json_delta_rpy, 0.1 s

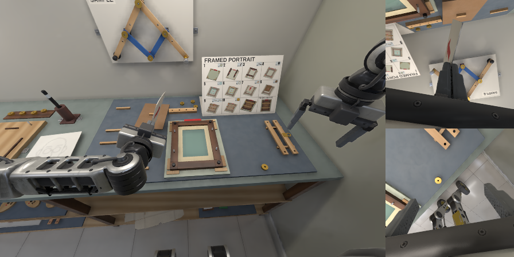R 349 -361 228, 0 0 -100, -57 -82 0, 110. L 436 113 199, 94 0 -35, 13 92 37, 1. Base. Head -3 48. Camera 119 -5 526, 67 -4 -74, -6 -100 0

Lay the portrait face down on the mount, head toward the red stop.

{"left": {"position": {"x": 3.3, "y": -12.5, "z": 8.7}, "rotation": {"roll": -9.1, "pitch": 1.4, "yaw": 3.5}, "grip": 0.00}}
